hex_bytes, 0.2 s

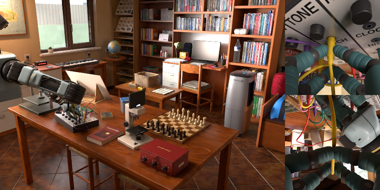R -468 558 1658, -4 50 87, -100 0 -4, 0, tips 19 -4 109, 19 7 109, -19 7 129, -19 -7 129. L -458 692 1708, 66 75 2, -7 3 100, 4, tips 19 7 129, 19 -12 130, -19 -3 132, -19 6 132. Base. Camera 1538, 0 30 95, 100 0 0

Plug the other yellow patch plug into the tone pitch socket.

800800800800800800FEA8008008008008008008008008008008008007F28047F3800800800FFF800800800800800800800800800800800800800800800
